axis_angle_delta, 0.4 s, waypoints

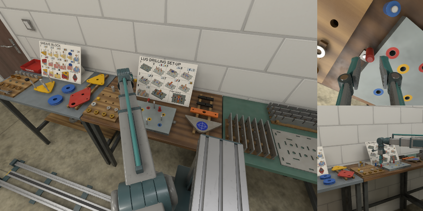R 379 -536 75, 0 0 -100, -80 -60 0, 30. Base. Camera -22 93 786, 20 -67 -72, -96 -29 0

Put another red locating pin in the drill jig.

position: 0.0 0.1 -2.6; rotation: 0.06 0.19 0.98 0.4
